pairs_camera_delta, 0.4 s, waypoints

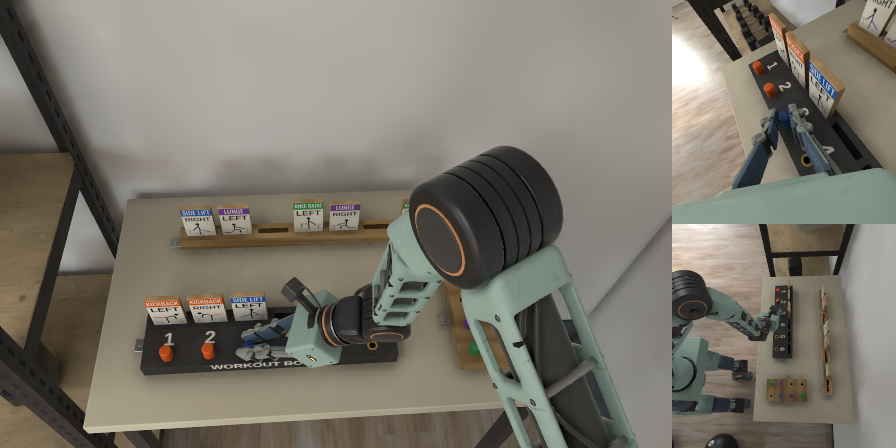R -140 201 940, -75 28 60, 19 -78 60, 18. Base. Camera 1757, 3 -60 -80

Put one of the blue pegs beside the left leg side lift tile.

position x=+0 y=+2 z=+3 rotation rx=+0.1 ry=+0.0 rz=+0.0 grip=+13 | base forward=+0 left=+0 turn_left=+0.0
